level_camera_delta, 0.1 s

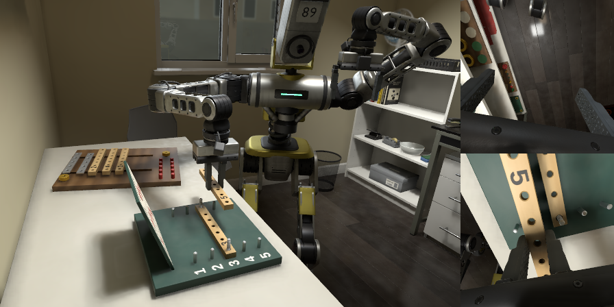R -27 389 802, 0 100 1, -94 0 -35, 23. L 369 165 967, 0 100 0, 100 0 -4, 110. Base. Camera 486, 1 35 94, 100 -4 0

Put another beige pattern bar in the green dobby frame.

R539500459499498500477 L500500500500500500500 B500500500
